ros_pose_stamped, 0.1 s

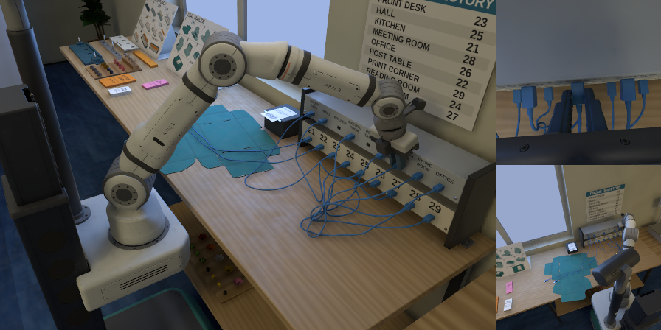R 665 -329 167, 42 0 -91, 0 -100 0, 14. Base. Camera -147 -878 745, 45 71 -55, 84 -54 0
pose: {position: {x: 0.6655, y: -0.3295, z: 0.1670}, orientation: {x: -0.976, y: -0.002, z: -0.217, w: 0.001}}
gripper: {position: 0.0137}
base: {forward: 0.0000, left: 0.0000, turn_left: 0.000}

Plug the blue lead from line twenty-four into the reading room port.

pose: {position: {x: 0.6644, y: -0.3289, z: 0.1667}, orientation: {x: -0.976, y: -0.002, z: -0.217, w: 0.001}}
gripper: {position: 0.0247}
base: {forward: -0.0003, left: 0.0000, turn_left: 0.000}
